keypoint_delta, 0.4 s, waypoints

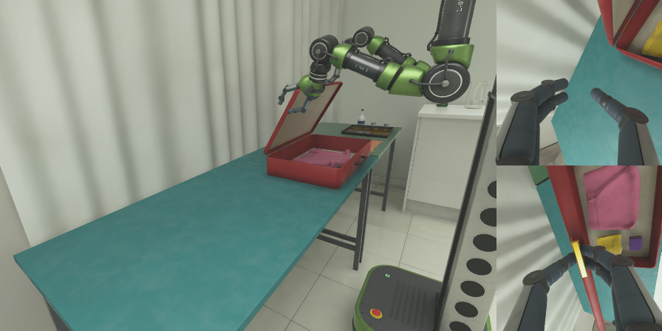R 373 41 1327, -35 90 25, 62 43 -65, 5, tips 0 -11 145, 12 10 147, -12 14 147. L 141 115 1008, -66 58 48, 64 77 -4, 33, tips 0 26 146, 12 -24 147, -12 -24 147. Base. Camera 473, -1 33 94, 100 4 0

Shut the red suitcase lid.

R506506494501499500493495507t500509496i500490496m500489496 L500500500503503501498496501t500500500i500500500m500500500 B500500500
